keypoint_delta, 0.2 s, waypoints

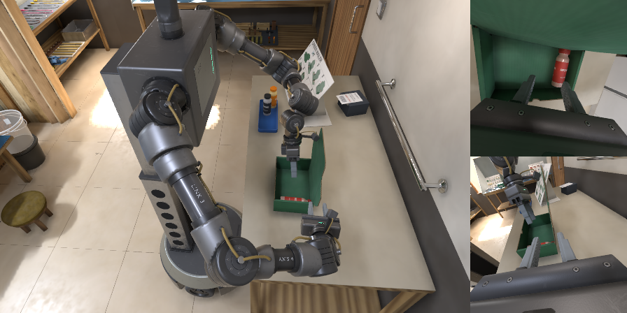R 234 853 544, 15 31 94, 99 -1 -15, 34. L 192 913 753, 9 93 -36, -19 -33 -92, 52. Base. Camera 1821, -3 74 68, 100 5 0

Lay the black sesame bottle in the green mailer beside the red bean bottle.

R500500500500500501500500501 L501494575512491490517495488 B500500500
